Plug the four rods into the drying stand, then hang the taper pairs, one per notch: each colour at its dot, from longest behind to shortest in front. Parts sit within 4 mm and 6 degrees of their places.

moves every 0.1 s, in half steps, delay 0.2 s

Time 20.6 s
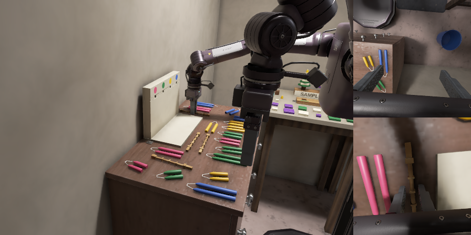C524 R527625551502600494464495407024e596532533 L541564359500600500464500407110e595461411

hold
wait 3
R505498501
hold
R507498500
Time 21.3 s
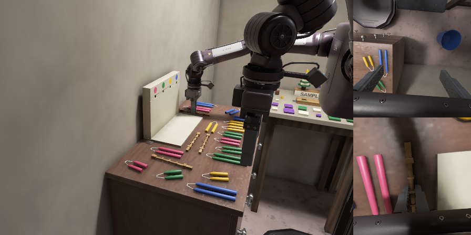C524 R527625552502600494464495407011e596532533 L541564359500600500464500407110e595461411

hold
hold
R506498499
R506494499
R507478500501494502500
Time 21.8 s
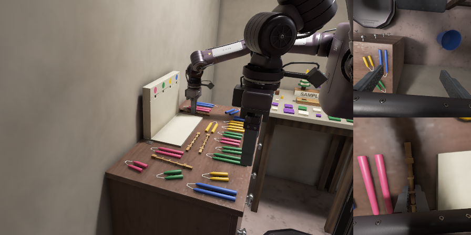C524 R527625552502600494464495407011e596532533 L541564359500600500464500407110e595461411

R507460500501484502500
R511450495503460501500e501468506
R516450488504436500500e502466508
R520450483504422500500e508462509
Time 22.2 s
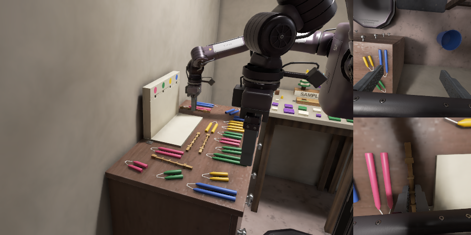C524 R527620552502600495474496404011e597528536 L541564359500600500464500407110e595461411

R520452479506416499500e509458506
R519454477506416499500
R519456474503416498500e505462497
R517456473502414496500
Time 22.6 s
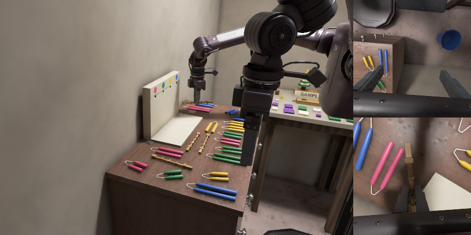C524 R530609548503600501533500406011e600518539 L541564359500600500464500407110e595461411

R514458473502414496500
R511462472501414495500e502470485
R510462470500416496500e502474487
R508464471498416497500e504472488
